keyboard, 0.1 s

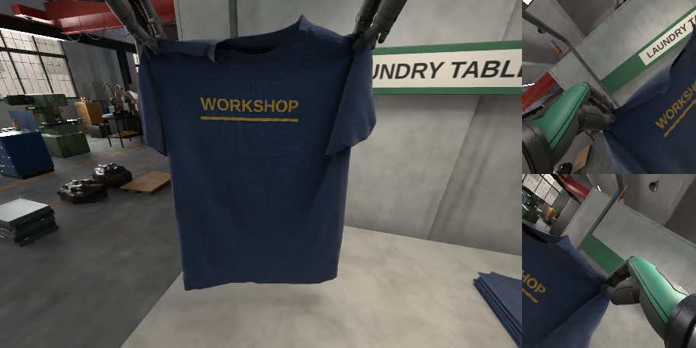R 194 -81 466, -17 77 62, -20 -64 74, 0, tips 21 47 122, 17 59 126, 5 39 120, -13 47 122, -28 50 110. L -203 -82 467, 27 77 58, -32 64 -70, 0, tips 14 -41 125, 22 -53 126, 5 -51 127, -12 -47 122, -28 -49 109. Base. Head 0 20. Camera 637, 0 38 93, 100 0 0

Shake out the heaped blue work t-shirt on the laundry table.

B 10 5 3.4
